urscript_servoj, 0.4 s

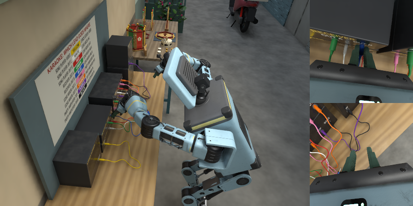R joints 138 95 -81 125 76 -96 60, 420 -516 986, 42 -28 -86, -56 -83 -1, 30. L joints 126 -14 -95 54 58 -75 75, 665 -125 888, 62 2 -78, 2 -100 -1, 13. Torso joints 315. Base. Camera 312 1086 1934, 5 -80 -60, -99 -10 4
servoj([2.4083, 1.6628, -1.4122, 2.1844, 1.3231, -1.6773, 1.0485]) # right
rq_move(185) # right
servoj([2.1953, -0.2395, -1.6497, 0.9498, 1.0171, -1.3171, 1.3008]) # left
rq_move(226) # left
set_torso([0.315])
set_base([0.000, 0.000, 0.0000])

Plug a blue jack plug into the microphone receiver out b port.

servoj([2.4091, 1.6641, -1.4112, 2.1865, 1.3239, -1.6784, 1.0489]) # right
servoj([2.1988, -0.2240, -1.6532, 0.9918, 0.9943, -1.3217, 1.3320]) # left
rq_move(193) # left
set_base([0.001, 0.000, 0.0000])
